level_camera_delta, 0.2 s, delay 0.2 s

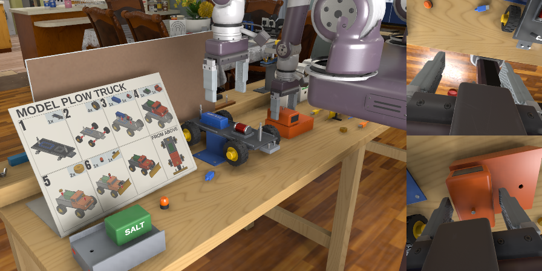R 272 454 1216, 0 100 0, 77 0 64, 78. L 50 258 843, -1 100 1, 72 0 69, 92. Base. Camera 1329, -1 40 91, 100 2 0

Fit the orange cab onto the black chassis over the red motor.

R500500500500500500444 L500500500 B500500500
